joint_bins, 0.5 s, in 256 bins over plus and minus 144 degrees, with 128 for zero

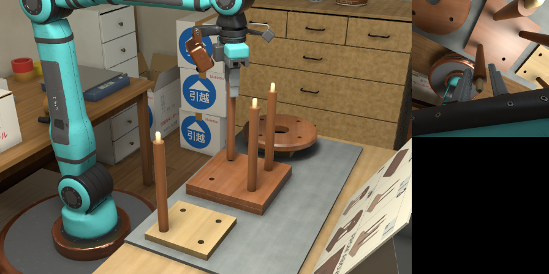R joints -12 -9 99 0 90 141, 556 109 239, 0 0 -100, 78 -62 0, 30. Camera 1195 -793 659, -56 70 -45, 78 62 -1

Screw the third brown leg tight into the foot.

128 128 128 128 128 75 70
